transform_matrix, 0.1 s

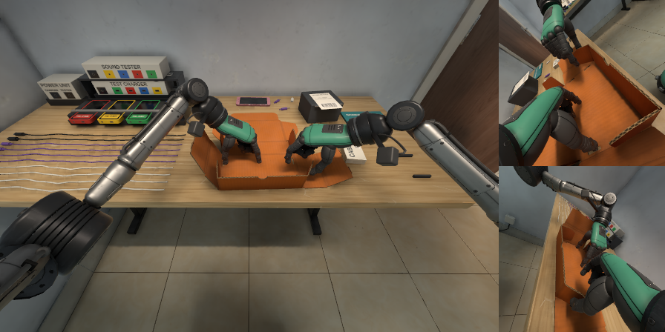R 538 -127 856, 9 24 -97, 38 89 25, 33, tips 14 13 124, 15 78 125, 6 44 74, -10 40 66, -21 39 60. L 599 21 816, 1 -1 -100, -4 100 -1, 56, tips 15 2 125, 15 -94 127, 6 -44 74, -10 -40 66, -22 -39 60. Base. Head 0 31. Camera 192 1 1197, 71 0 -71, 0 -100 0
right matrix: -0.921 0.379 0.089 0.538 0.390 0.890 0.237 -0.127 0.010 0.253 -0.967 0.856; gripper: 0.033; thumb: 0.014 0.013 0.124; index: 0.015 0.078 0.125; middle: 0.006 0.044 0.074; ring: -0.010 0.040 0.066; little: -0.021 0.039 0.060
left matrix: -0.999 -0.044 0.013 0.599 -0.044 0.999 -0.013 0.021 -0.012 -0.013 -1.000 0.816; gripper: 0.056; thumb: 0.015 0.002 0.125; index: 0.015 -0.094 0.127; middle: 0.006 -0.044 0.074; ring: -0.010 -0.040 0.066; little: -0.022 -0.039 0.060
base: 0.000 0.000 0.000
head: 0.002 0.541

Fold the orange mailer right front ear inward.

right matrix: -0.966 0.252 0.055 0.533 0.258 0.934 0.247 -0.106 0.011 0.253 -0.967 0.854; gripper: 0.030; thumb: 0.015 0.017 0.124; middle: 0.006 0.044 0.075; ring: -0.010 0.040 0.065; little: -0.021 0.039 0.059
left matrix: -0.999 -0.044 0.000 0.599 -0.044 0.999 0.026 0.020 -0.002 0.026 -1.000 0.802; gripper: 0.040; thumb: 0.015 -0.011 0.126; index: 0.016 -0.084 0.128; middle: 0.006 -0.044 0.072; ring: -0.010 -0.040 0.064; little: -0.021 -0.039 0.058
